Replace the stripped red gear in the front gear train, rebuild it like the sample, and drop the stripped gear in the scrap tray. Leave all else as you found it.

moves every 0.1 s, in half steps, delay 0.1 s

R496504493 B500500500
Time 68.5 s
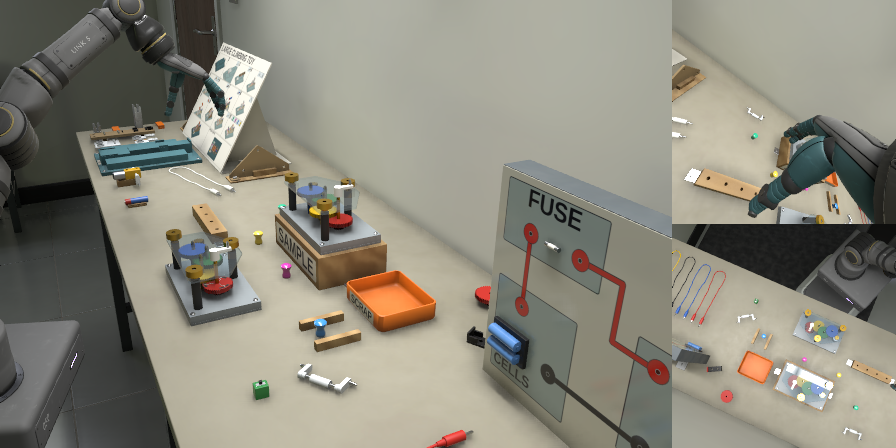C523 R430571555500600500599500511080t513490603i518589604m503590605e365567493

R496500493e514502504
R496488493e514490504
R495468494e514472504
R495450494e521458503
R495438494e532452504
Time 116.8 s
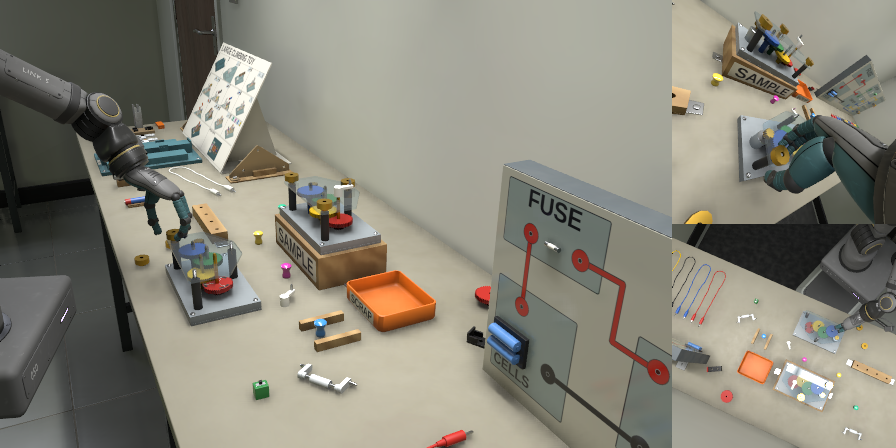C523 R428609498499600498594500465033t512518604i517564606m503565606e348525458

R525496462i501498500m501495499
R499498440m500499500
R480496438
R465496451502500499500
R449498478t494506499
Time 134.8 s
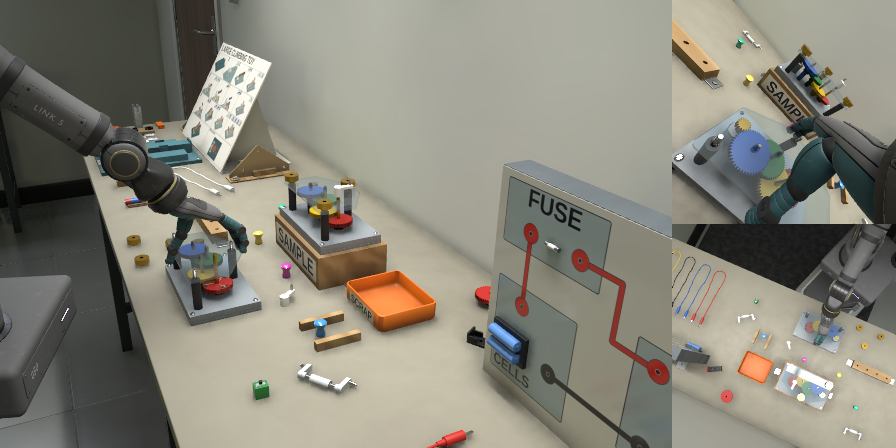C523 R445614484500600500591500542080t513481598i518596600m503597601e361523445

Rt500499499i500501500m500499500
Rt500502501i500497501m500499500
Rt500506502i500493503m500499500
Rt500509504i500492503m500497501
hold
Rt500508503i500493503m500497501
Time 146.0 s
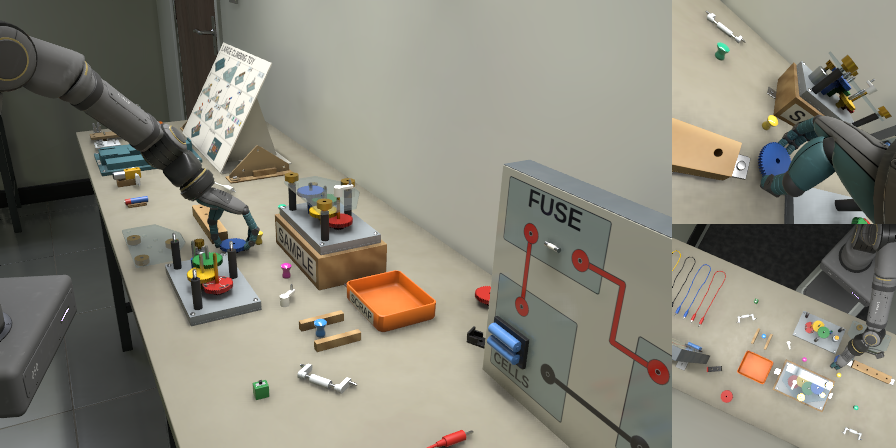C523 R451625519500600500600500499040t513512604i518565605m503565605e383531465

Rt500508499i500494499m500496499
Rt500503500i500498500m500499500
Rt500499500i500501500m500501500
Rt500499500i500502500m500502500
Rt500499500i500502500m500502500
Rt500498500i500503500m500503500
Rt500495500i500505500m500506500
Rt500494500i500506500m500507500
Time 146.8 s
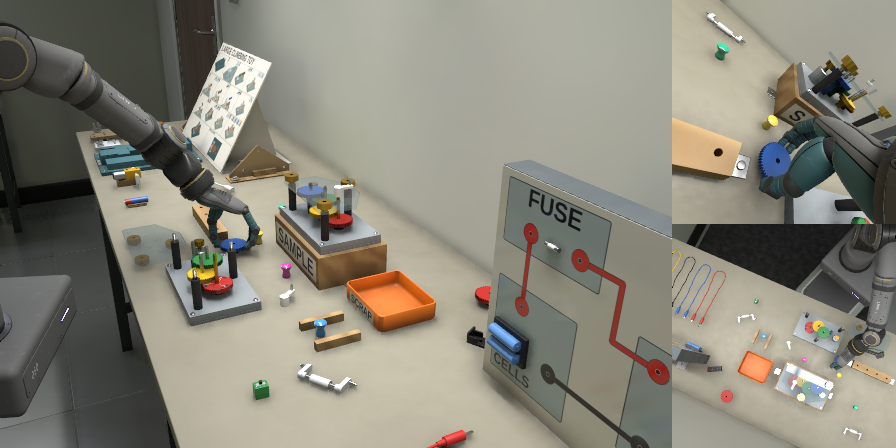C523 R450625519500600500600500499046t513509604i518568605m503568605e383531465

Rt500496500
hold
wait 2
R497496497
R497478497
R498456494500498500500
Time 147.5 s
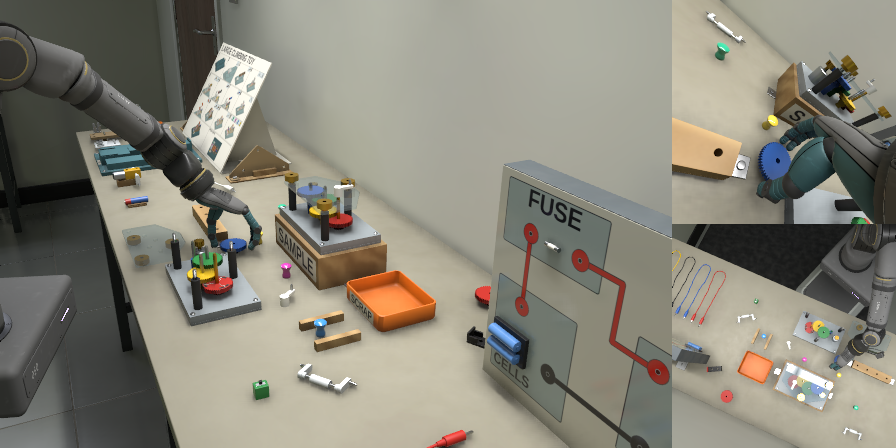C523 R450624519500600500600500499056t513505604i518574605m503574605e383531465

R496430483500486500500
R494416466500472500500
R488420444500458500500
R487436427500454500500
R485456418500452500500
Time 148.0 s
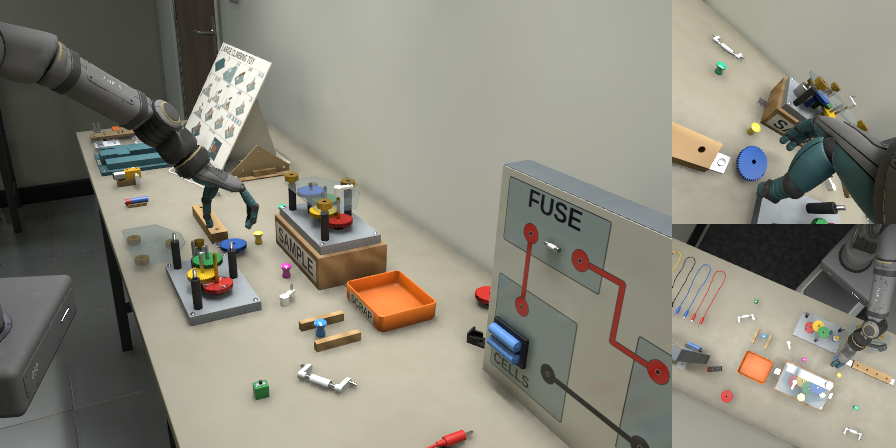C523 R450611514500600500599500512056t513505604i518574605m503574605e375526457

R485470412500452500500
R485484412500450500500
R487494411500450500500
R486508417500450500500
R487522424500452500500
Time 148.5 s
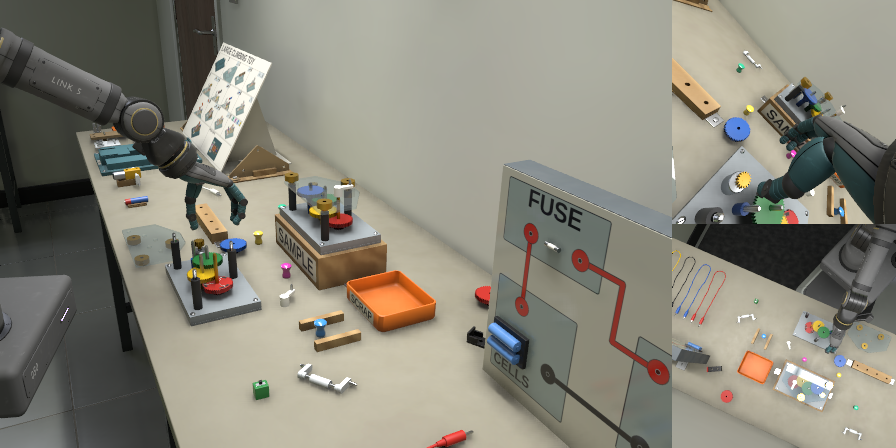C523 R447605497499600500589501545056t513505604i518574605m503574605e361523448

R490542445500460500500
R493558464499470498500t500502500i499498500m500498500
R496558483t500506500i499497500
R496546490t500502500i500498500
R498526494
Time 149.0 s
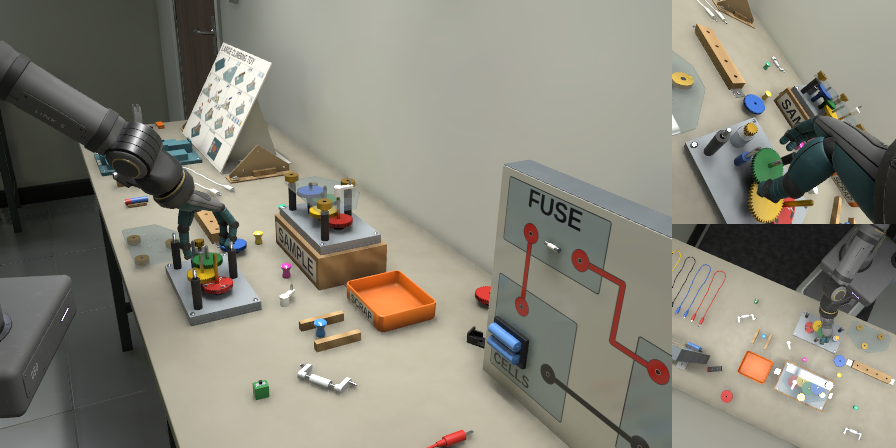C523 R445613486500600500574500567053t513506604i518572605m503573605e363523447

hold
hold
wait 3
Rt500505500i500495500m500495500
hold
Rt500505500i500495500m500495500
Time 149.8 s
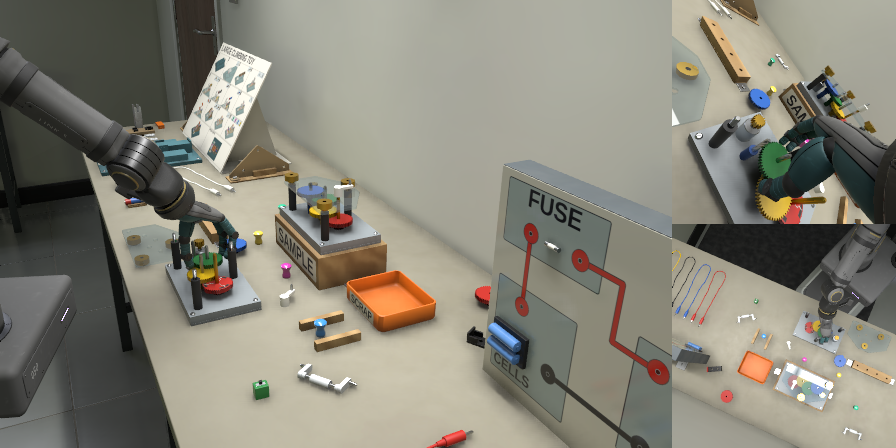C523 R445616486500600499574500568048t513509604i518569605m503570605e365523447

Rt500504500i500495500m500495500
Rt500499500i499500500m500495500
Rt500499500m500499500
Rt500505500i500497500
Rt501509499i500494499m501498499
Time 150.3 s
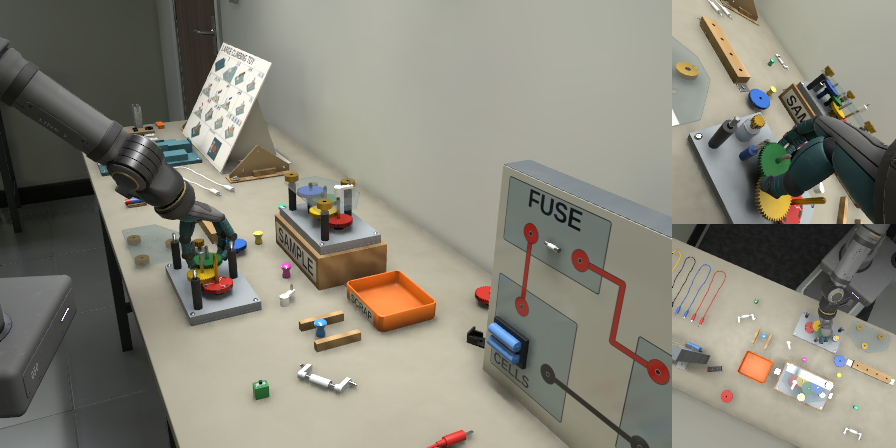C523 R445616486500600499574500568044t513510604i517567605m503566606e365523447

Rt501512499i500492499m501496499
hold
R499490498t501511499i500492499m500495499
R499470498503498500500
R499446498
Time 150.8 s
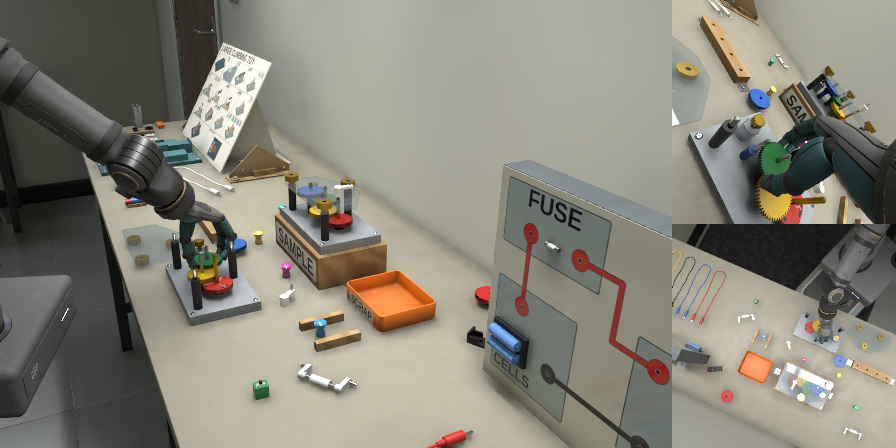C523 R445616486500600499574501568041t513512604i518566605m504566605e365523447

R497426497
R507420483500500500500
R523428459
R544452428
R559482404
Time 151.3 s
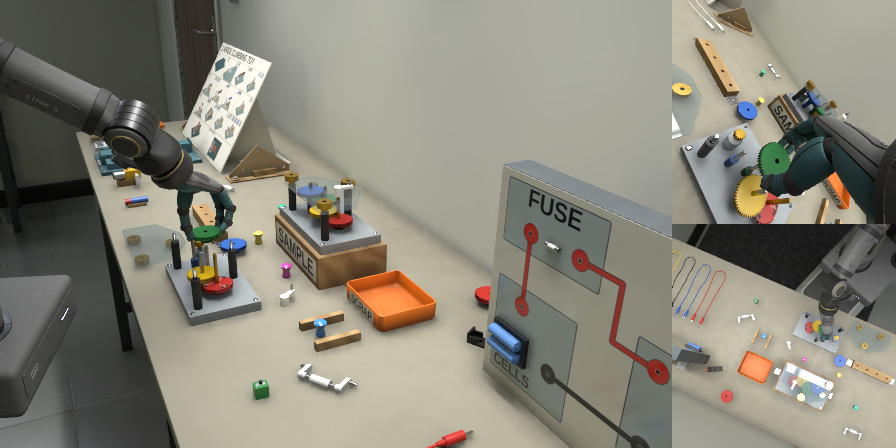C523 R446602484500600500573500568041t513512605i518566605m503565605e358523445

R566514393
R569540390
R564566397
R555588408
R541600428
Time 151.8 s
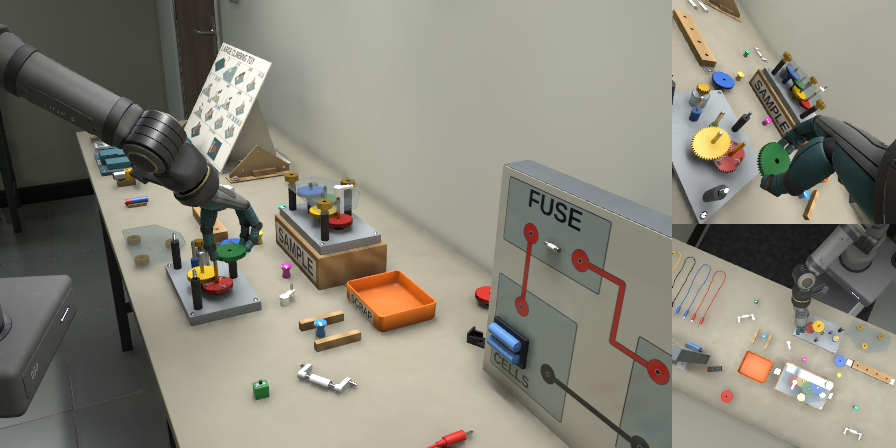C523 R460604464499600500573500568041t513512605i518566605m503565605e370524446

R525600452
R512584474
R504562489
R499538496
hold
